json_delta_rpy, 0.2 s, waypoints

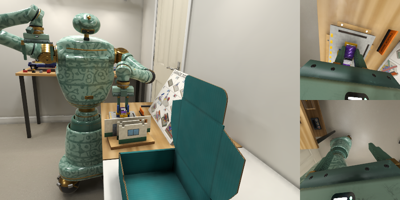R 340 -268 296, 0 0 -100, 0 -100 0, 110. L 549 126 55, 0 0 -100, 17 99 0, 29. Base. Camera 1501 -170 410, -86 42 -29, 42 91 6

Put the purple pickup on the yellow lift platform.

{"right": {"position": {"x": -0.1, "y": -0.1, "z": 0.1}}, "left": {"position": {"x": -0.3, "y": 0.7, "z": -1.6}, "grip": 0.21}, "base": {"forward": -0.1, "left": 0.2, "turn_left": 0.0}}
